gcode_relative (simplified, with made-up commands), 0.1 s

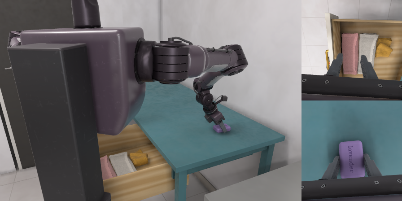R 605 -390 838, 28 -45 -85, -85 -53 0, 51. L 429 248 927, 0 0 -100, 58 -82 0, 40. Base. Camera -495 -345 1383, 90 28 -35, 29 -96 -3

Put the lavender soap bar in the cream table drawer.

T1 G91 G1 X-0.7 Y0.2 Z14.9 A0.0 B0.0 C0.0 S40.0
